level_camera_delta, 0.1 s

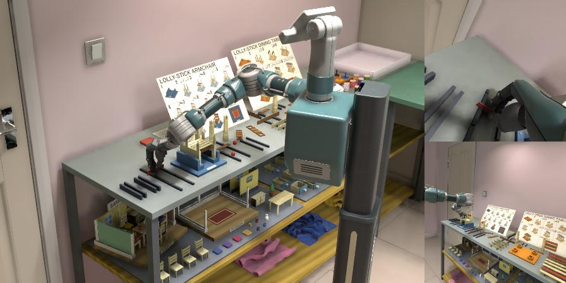R -195 1020 1907, -7 100 7, -72 -10 69, 0, tips 15 41 124, 24 53 125, 6 54 125, -10 41 57, -22 40 52. Base. Camera 1037, 0 43 90, 100 -1 0

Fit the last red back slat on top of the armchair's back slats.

R501493500t501513495i498492497m500494497r500500500l500500500 B500500500
